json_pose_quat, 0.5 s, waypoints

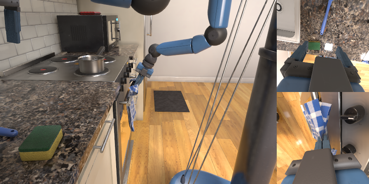R 438 -351 820, 46 -1 -89, 89 -3 46, 6. L 687 321 1152, 17 0 -99, 0 -100 0, 94. Camera 346 731 1204, 7 -93 -37, -100 -8 0
{"right": {"position": [0.438, -0.351, 0.820], "rotation": [0.168, 0.699, 0.675, 0.166], "gripper": 0.006}, "left": {"position": [0.687, 0.321, 1.152], "rotation": [0.001, -0.996, 0.000, -0.085], "gripper": 0.094}}

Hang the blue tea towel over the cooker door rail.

{"right": {"position": [0.422, -0.351, 0.751], "rotation": [0.168, 0.715, 0.660, 0.155], "gripper": 0.001}, "left": {"position": [0.686, 0.321, 1.153]}}
